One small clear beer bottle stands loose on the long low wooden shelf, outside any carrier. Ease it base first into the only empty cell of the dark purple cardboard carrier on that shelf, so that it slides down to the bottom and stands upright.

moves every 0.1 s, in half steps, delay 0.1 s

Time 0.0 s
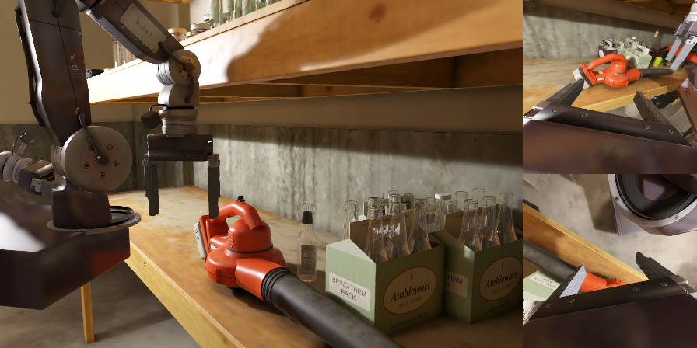C508 R462547451500600500403500524110e420445418 L395545515595531506504508400110e332462496

hold
R500502500 L500502500
R500512500e500512500 L500512500e500512500
R500524500e499528498 L500524500e502526499
R500536500e499540498 L500536500e500536497
R500546500e501542502 L502546499e500546503
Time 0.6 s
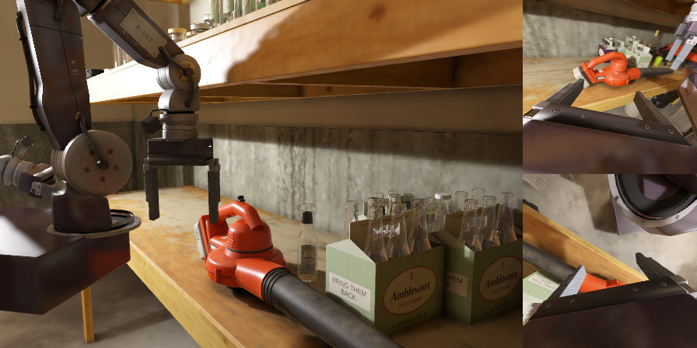C508 R462550451500600500403500524110e420448418 L395548515595531506504508400110e332465497

R499554498e507542505 L502554499e498552510
R500548500e503540503 L499548498e498548507
R500542500e500540500 L500542500e498542501
R500540500e500542500 L500540500e500540500
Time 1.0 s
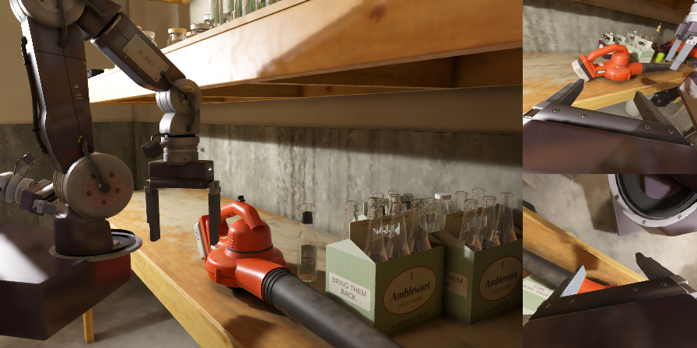C508 R462560451500600500403500524110e421457419 L395559515595531506504508400110e332476498

R499540498e500542500 L499540498e500542500
R500538500e499542498 L499538498e500538497
R500538500e499542498 L500538500e500540497
R502540499e499542498 L500540500e502540499
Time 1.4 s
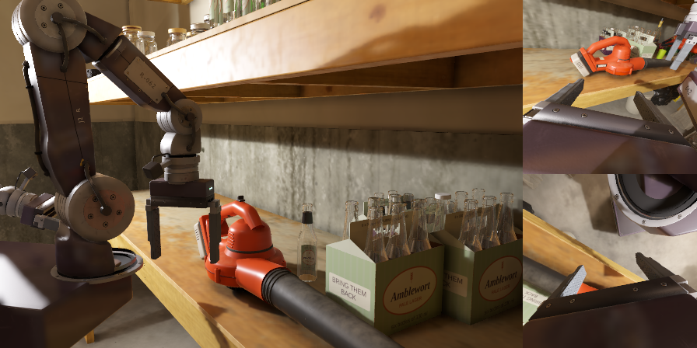C508 R462569451500600500403500524110e421466419 L395567515595531506504508400110e332484498

R502542499e500542500 L500542500e501544502
R500540500e500542500 L500542500e500542500
R499540498e499542498 L500540500e502540499
R500540500e499542498 L502540499e502540499
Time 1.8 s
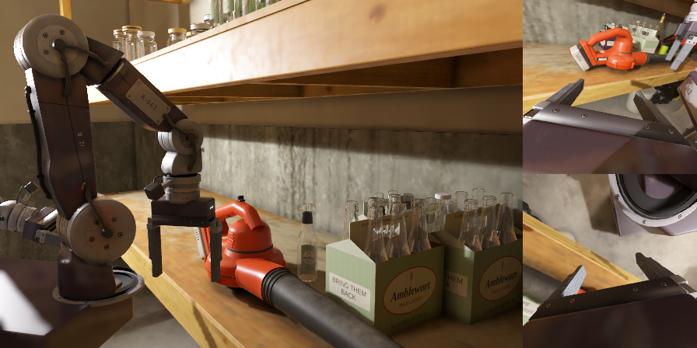C508 R462578451500600500403500524110e421475419 L395577515595531506504508400110e332494498

R500542500e500542500 L500540497e500542500
R500536500e497542497 L500536500e499538496
R500526500e492542494 L500526500e501530489
R500514500e493526495 L500514500e502516490
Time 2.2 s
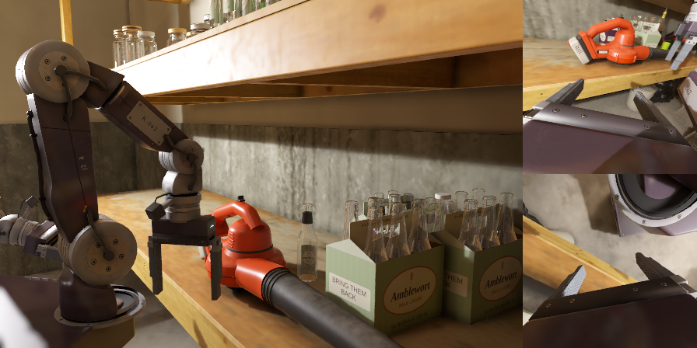C508 R462587451500600500403500524110e420484419 L395585515595531506504508400110e332502498

hold
hold
hold
hold
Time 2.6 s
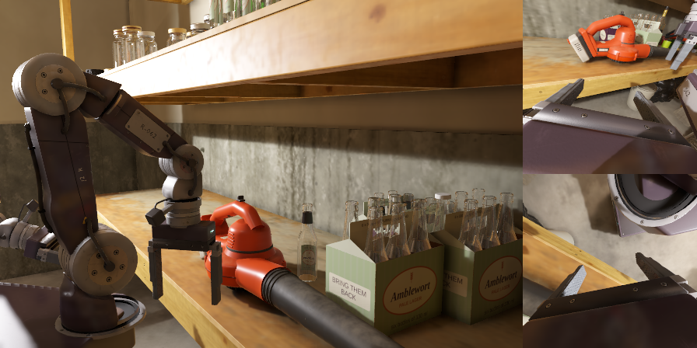C508 R462589451500600500403500524110e419487418 L395587515595531506503508400110e332504496

hold
R503496503503508503460
R503492510504516507460
R506488516505524509460
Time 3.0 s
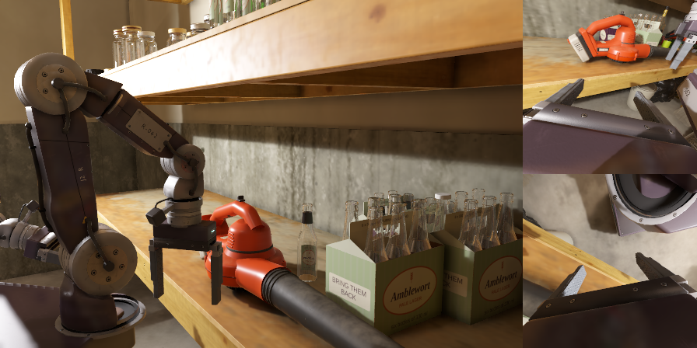C508 R462588452499600501404498528110e420487419 L395587515595531506504508400110e332504496

R508484519506528510460
R510484521508532512500
R510484523508532512500
R510484523509532513500
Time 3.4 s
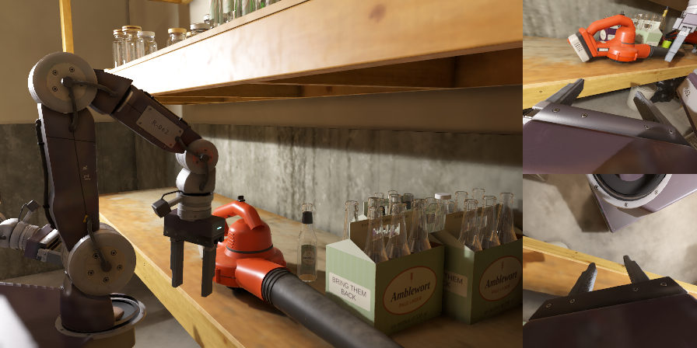C508 R464585456491599507413489548060e423486422 L395587515595531506504508400110e332504496

R512482524509534513500
R512482524509534513500
R512482524509532513500
R514484522509532513500
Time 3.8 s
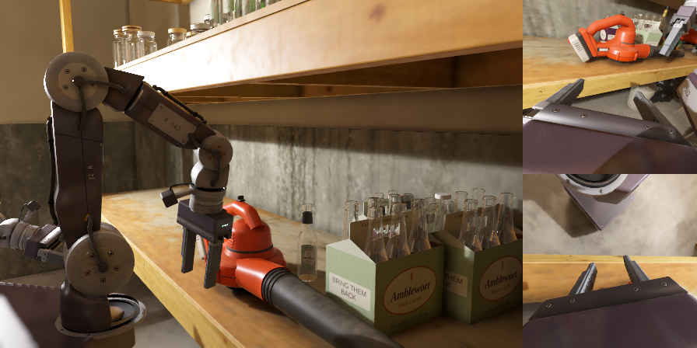C508 R467581461484597516429477566060e427486425 L395587515595531506504508400110e332504497

R515482524509532513500
R517482523510532515500
R517480523510532515500
R517480523509532516500
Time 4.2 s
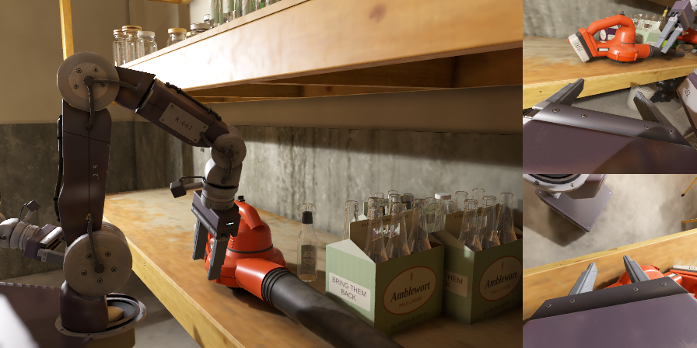C508 R470577466479594528450465579060e431486427 L395587515595531506504508400110e332504497

R517480520509532516500
R518480521510532515500
R520478520510532515500
R520478520510532515500
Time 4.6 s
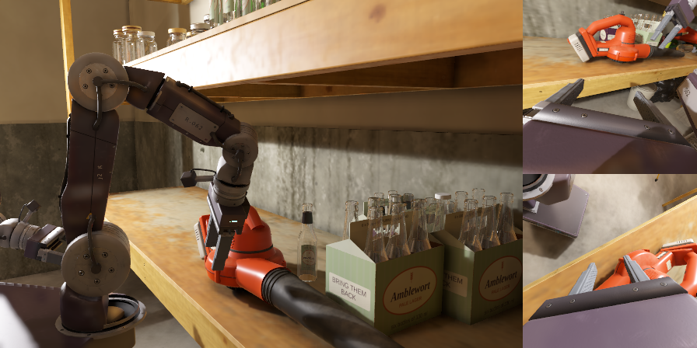C508 R474573471476589539475455586060e435486428 L395587515595531506504508400110e332504497

R523478520510530515500
R523476520510530515500
R521476519510532515500
R524476519510532515500
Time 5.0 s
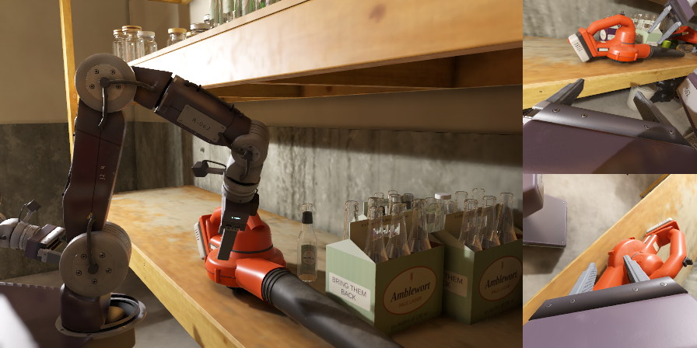C508 R479568476476583551501448585060e438486428 L395587515595531506504508400110e332504497

R526476518511530517500
R526476518511530517500
R527476519510532518500
R527474519510530518500
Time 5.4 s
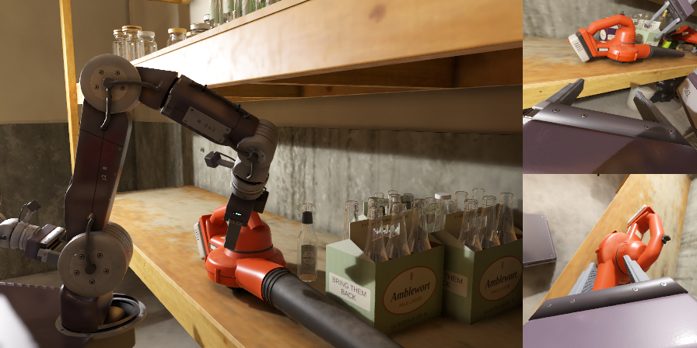C508 R485563480480576562527443578060e440487428 L395587515595531506504508400110e332504497

R528474518511530517500
R530476517511530517500
R530476517511530517500
R531476518513530518500
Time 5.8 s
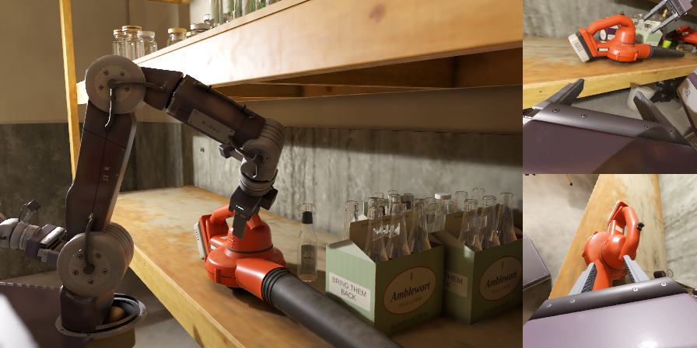C508 R491558483485568572550443565060e443487428 L395587515595531506504508400110e332504497

R533476520513530518500
R533478520513530518500
R533478520511530519500
R533480520511528519500
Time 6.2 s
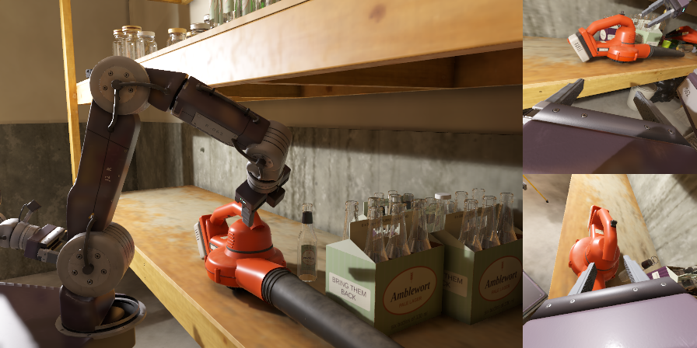C508 R498553488493560580571446546060e445487428 L395587515595531506504508400110e332504497

R533480520513528518500
R534482521514528520500
R534486521513528521500
R535488523513528521500
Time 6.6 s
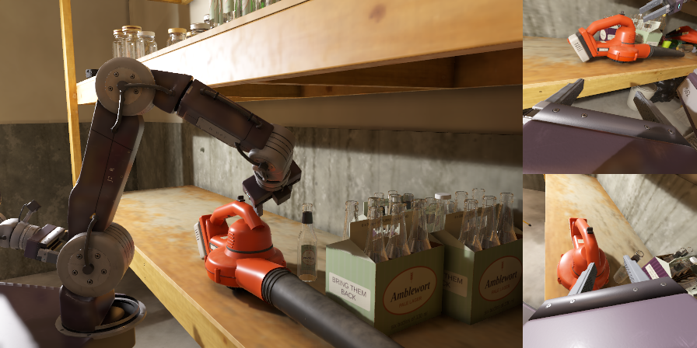C508 R506549492502552586586455525060e446488428 L395587515595531506504508400110e332504497

R535488523513528521500
R534490524513528521500
R532492522513528521500
R531494524513528521500
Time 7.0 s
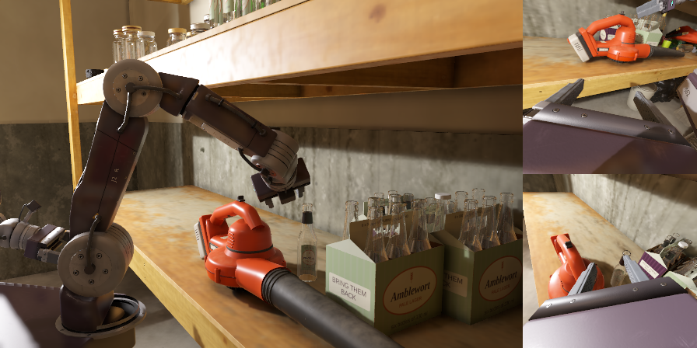C508 R513548497512545588595469503060e449488429 L395587515595531506504508400110e332504497

R531496524513528521500
R529498525513526521500
R528500523513526521500
R524502522511524519500
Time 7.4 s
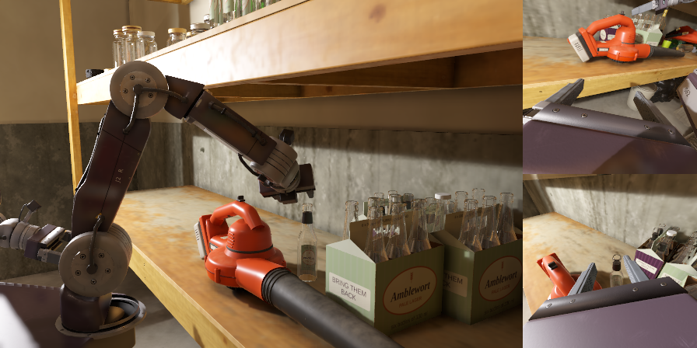C508 R520547503523540589597486482060e450489430 L395587515595531506504508400110e332504497

R520504517509520516500
R515502514506516513500
R508502509505512509500
R503500503
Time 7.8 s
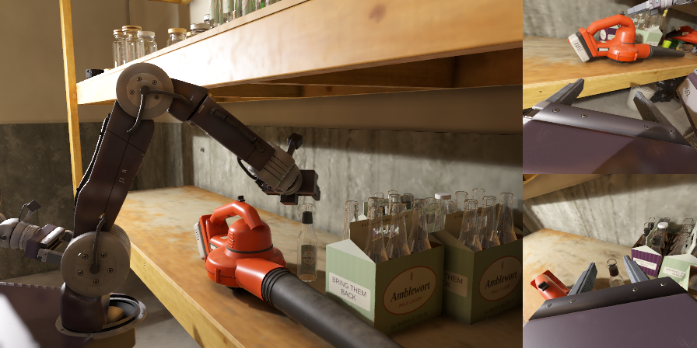C508 R525548507530538587595499468060e451489432 L395587515595531506504508400110e332504497

R502498499501502502500
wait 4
R497498500
R497496500
hold
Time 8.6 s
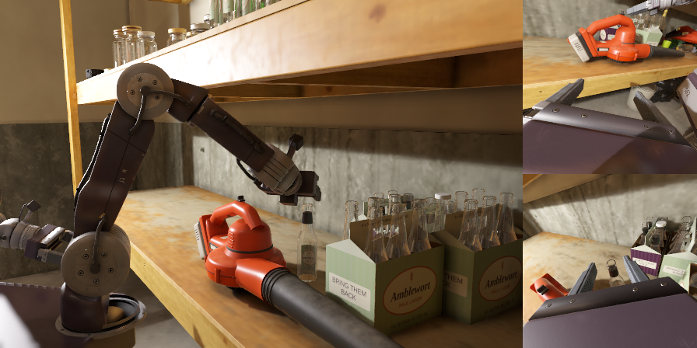C508 R525548507531537587594500466060e451489432 L395587515595531506504508400110e332504497

hold
hold
R503512513500500500490
R511524528
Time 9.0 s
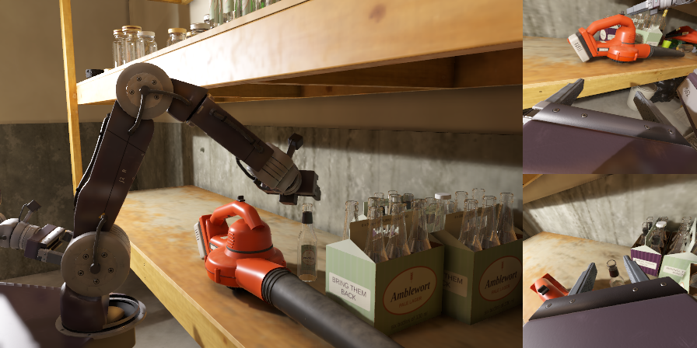C508 R525548507531537587594500466060e451489432 L395587515595531506504508400110e332504497

R514532538
R514532538
R510524531
R506516519
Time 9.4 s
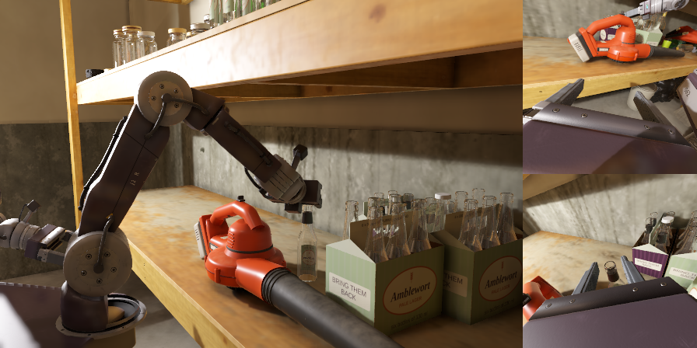C508 R528555515531538587594500466050e458492437 L395587515595531506504508400110e332504497

R502508509
hold
hold
hold
R499498498500500500460
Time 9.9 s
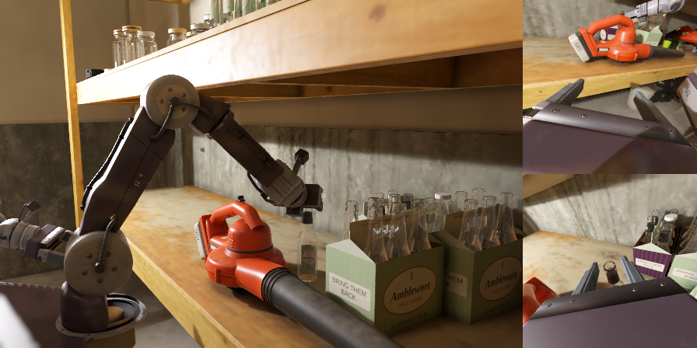C508 R529557517531537587594500466050e460494438 L395587515595531506504508400110e332504497

R499498498500500500460
R499498498500500500460
R499498498500500500464
hold
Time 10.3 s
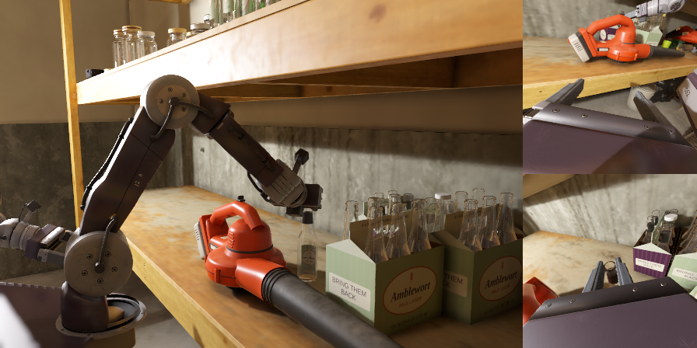C508 R529557517531538587594500466026e460494438 L395587515595531506504508400110e332504497

hold
R499486498
R499468498500498500500
R506452510502494499500
R522444531502490499500
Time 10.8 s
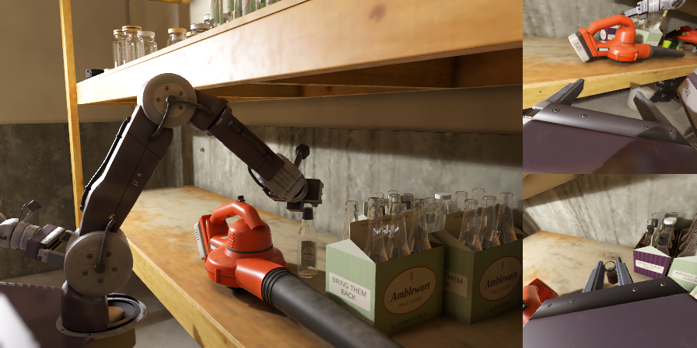C508 R529553517530538587594500467026e459493438 L395587515595531506504508400110e332504497

R534444552502490499500
R542446567502492499500
R541442570
R539434567
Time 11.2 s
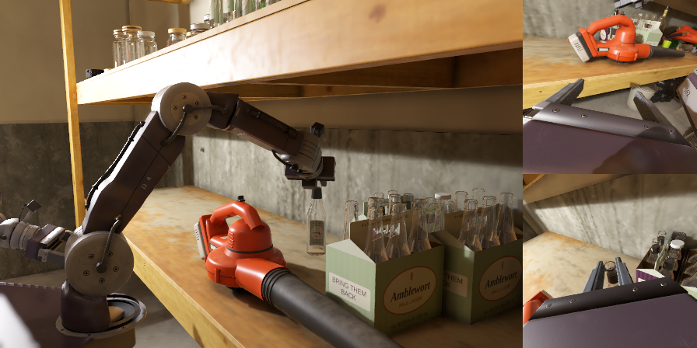C508 R537542530524538589597501474026e464496442 L395587515595531506504508400110e332504497

R536424561502508499500
R539416551502516499500
R544418536503522497500
R552430521503530497500
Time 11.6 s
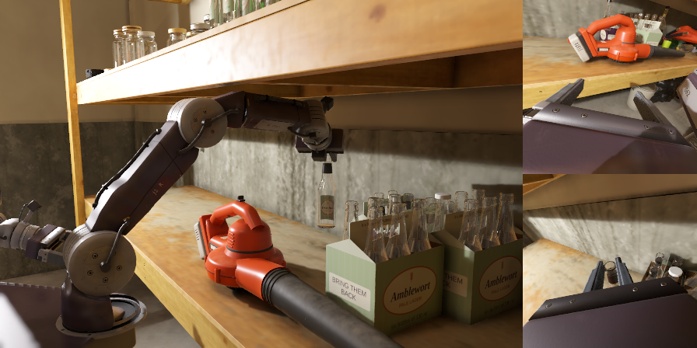C508 R546527542530539587595500467026e470502449 L395587515595531506504508400110e332504497

R560450509504534499500
R566468497503536500500
R565486487502534499500
R563498481502530499500
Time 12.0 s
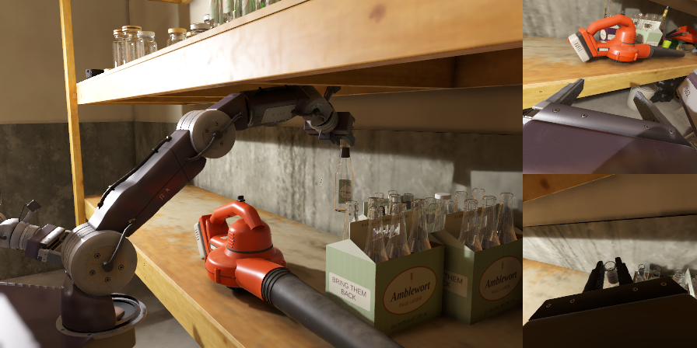C508 R559518543550539577584500446026e473508455 L395587515595531506504508400110e332504496

R551506480502524499500
R538508483502518499500
R522504489502510499500
R509500495
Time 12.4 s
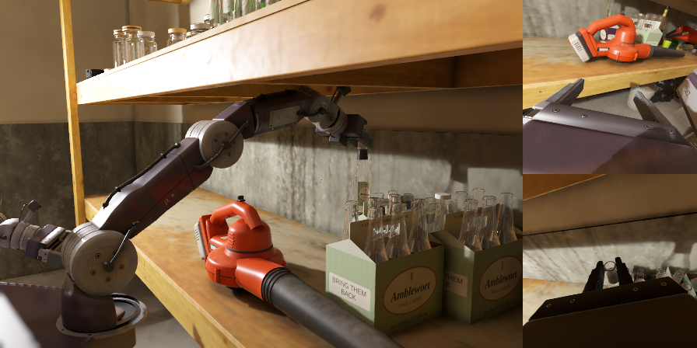C508 R569520540562538569575500433026e476513458 L395587515595531506504508400110e332504496

R500496497500502500500
R497498497
hold
R496500495
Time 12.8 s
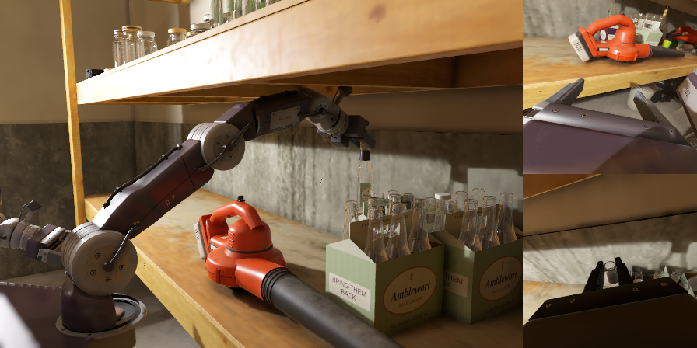C508 R570520539563538568574500432026e477514458 L395587515595531506504508400110e332504496

R497504490
R497510490
R496514493
R498516494
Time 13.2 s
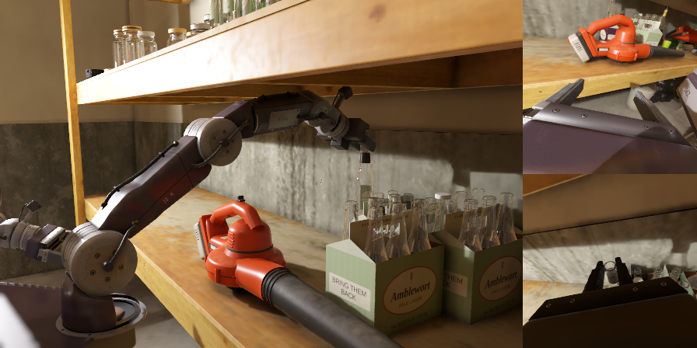C508 R570523538563538568574500432026e476512457 L395587515595531506504508400110e332504496

R496518495497498500500
R496524495
R496528495500498500500
R496534498500496500500
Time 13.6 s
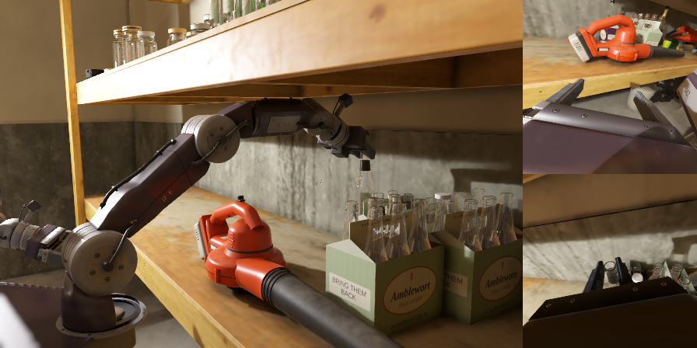C508 R570528538562538569574499433026e475510456 L395587515595531506504508400110e332504497

R494542500500496500500
R494550500500494500500
R496558498500494500500
R496562498500494500500
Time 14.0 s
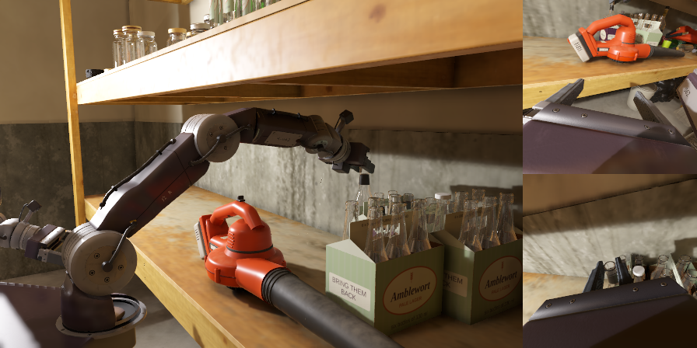C508 R570538538560538571577500436026e475510455 L395587515595531506504508400110e332504496

R496560498500494500500
R495552497498494501500
R495540497500496500500
R496530498500496500500
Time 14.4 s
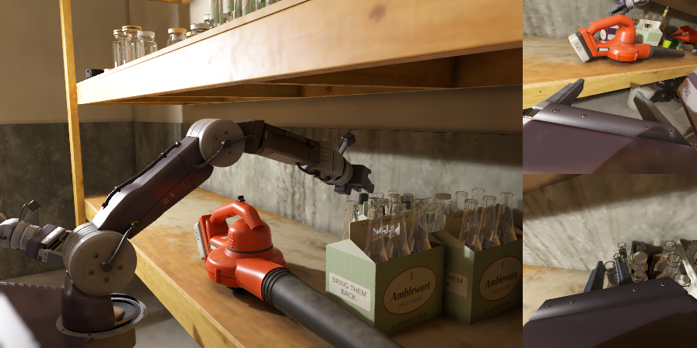C508 R569551538557538573579500439026e477512455 L395587515595531506504508400110e332504496

R496522498
R496512498
hold
hold
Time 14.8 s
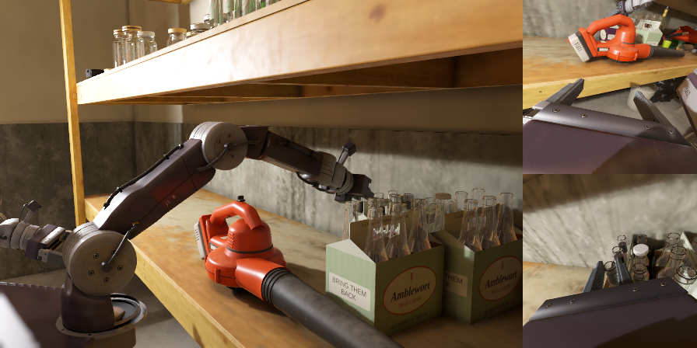C508 R569556538556538574580500440026e478513455 L395587515595531506504508400110e332504496

hold
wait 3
R495496497
hold
R496496498
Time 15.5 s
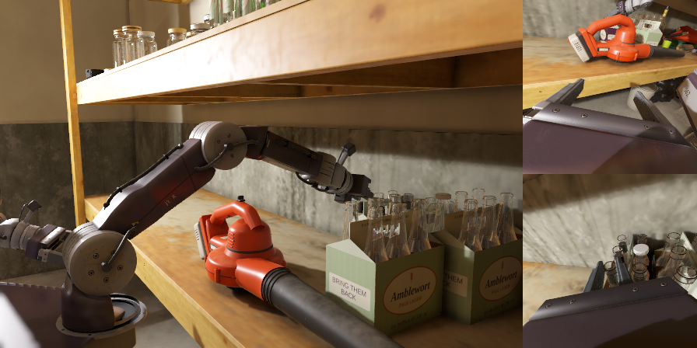C508 R569556538556538574580500440026e478513455 L395587515595531506504508400110e332504496

hold
R496496498500498500510
R496496498502500499505
hold
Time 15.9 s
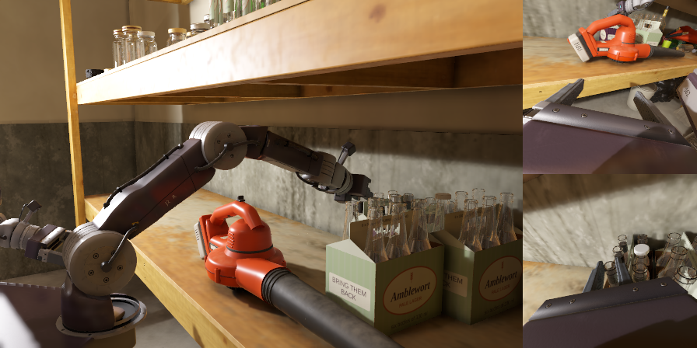C508 R569555538555538574580500440034e478513455 L395587515595531506504508400110e332504496

R497498497500500500500
R497496497
R490484488
R482470476
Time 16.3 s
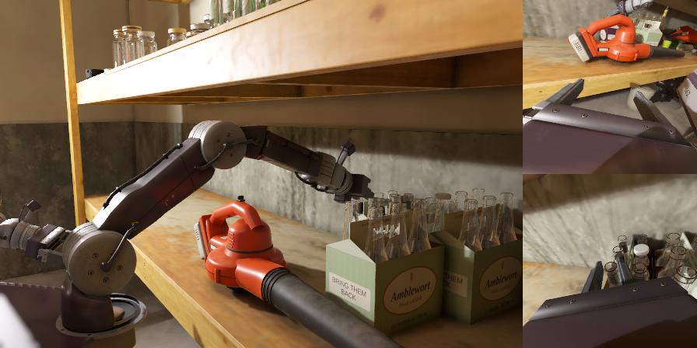C508 R569555538555538574580500440031e478513455 L395587515595531506504508400110e332504497

R473458465
R469452461
R472454464
R477464470
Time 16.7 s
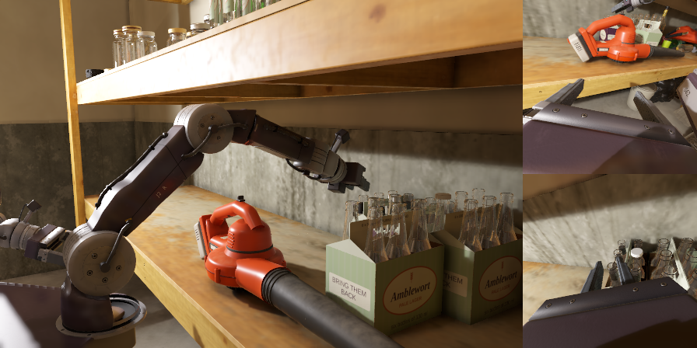C508 R563546530556537574580500440031e473505450 L395587515595531506503508400110e332504497

R486480483
hold
R499498498
hold
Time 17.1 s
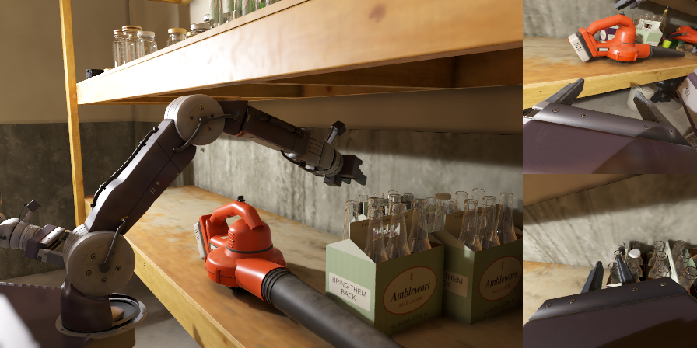C508 R561543528555538574580500440031e469501448 L395587515595531506504508400110e332504497

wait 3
R499498498
hold
hold
R492488491500500500540
R489480483500500500540
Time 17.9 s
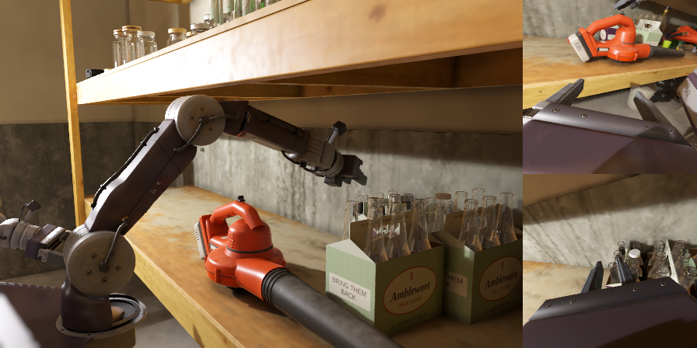C508 R561543528555538574580500440031e469501448 L395587515595531506504508400110e332504497

R490482485500500500540
R495492494501500502516
hold
hold
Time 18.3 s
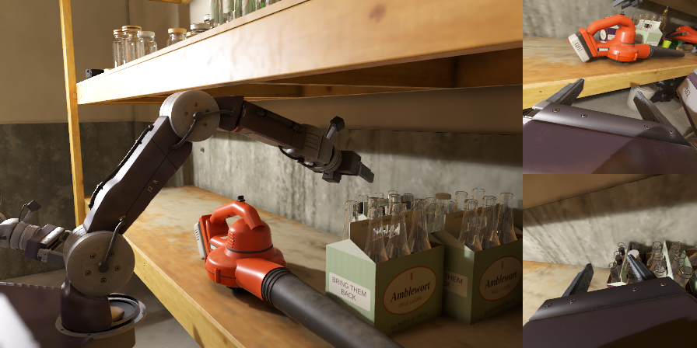C508 R560540526555538574580500440076e467500446 L395587515595531506504508400110e332504497

hold
hold
hold
hold
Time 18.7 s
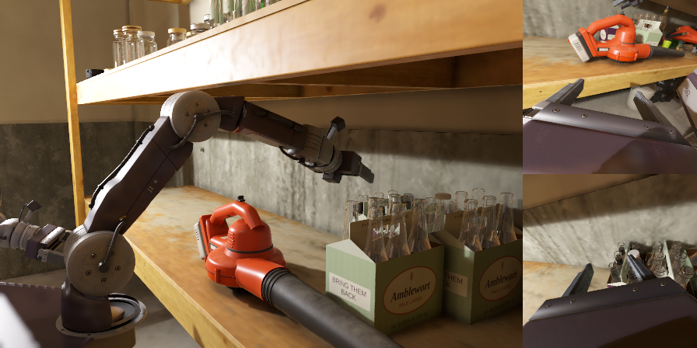C508 R560540526555538574580500440076e467500446 L395587515595531506504508400110e332504497

hold
hold
hold
hold
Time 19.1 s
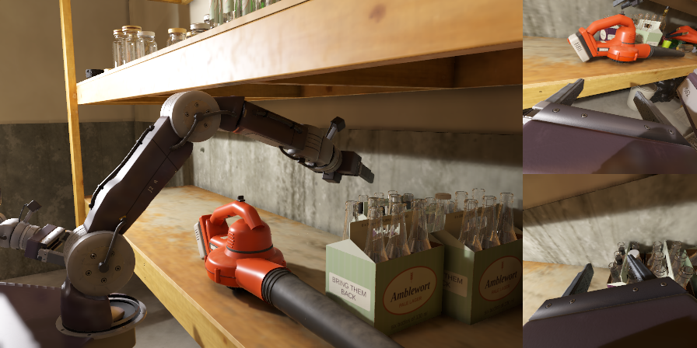C508 R560540526555538574580500440076e467500446 L395587515595531506504508400110e332504497

done
